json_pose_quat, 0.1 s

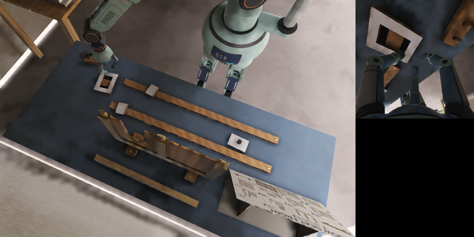R 319 -539 68, 0 -1 -100, -99 -14 0, 32, tips 0 -34 147, 16 10 146, -17 10 147. Base. Camera 822 27 1026, -36 -12 -92, -38 92 3
{"arm": {"position": [0.319, -0.539, 0.068], "rotation": [0.003, 0.755, -0.655, 0.001], "gripper": 0.032, "thumb": [0.000, -0.034, 0.147], "index": [0.016, 0.010, 0.146], "middle": [-0.017, 0.010, 0.147]}, "base": [0.000, 0.000, 0.000]}

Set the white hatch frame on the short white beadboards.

{"arm": {"position": [0.319, -0.540, 0.056], "rotation": [-0.001, 0.755, -0.655, 0.003], "thumb": [0.000, -0.034, 0.146]}}
